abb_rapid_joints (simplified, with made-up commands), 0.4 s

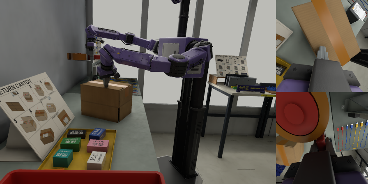R joints 114 55 70 69 -35 -116 75, 574 -408 311, -1 6 -100, -39 -92 -5, 26. L joints 74 31 110 74 -50 -97 -11, 579 68 211, -8 -52 -85, -98 -13 17, 0. Torso joints 823. Base. Camera 820 1062 438, -39 -88 -25, -92 39 5
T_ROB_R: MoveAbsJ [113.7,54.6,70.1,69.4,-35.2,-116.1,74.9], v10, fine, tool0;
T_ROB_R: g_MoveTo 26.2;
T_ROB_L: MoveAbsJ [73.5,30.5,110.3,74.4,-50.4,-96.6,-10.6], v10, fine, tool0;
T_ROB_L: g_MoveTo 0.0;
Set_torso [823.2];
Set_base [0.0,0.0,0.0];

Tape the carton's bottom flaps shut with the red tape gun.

T_ROB_R: MoveAbsJ [100.6,56.7,69.0,74.1,-52.2,-95.9,65.1], v300, fine, tool0;
T_ROB_R: g_MoveTo 16.2;
T_ROB_L: MoveAbsJ [73.0,30.1,110.0,73.8,-50.8,-96.5,-11.0], v20, fine, tool0;
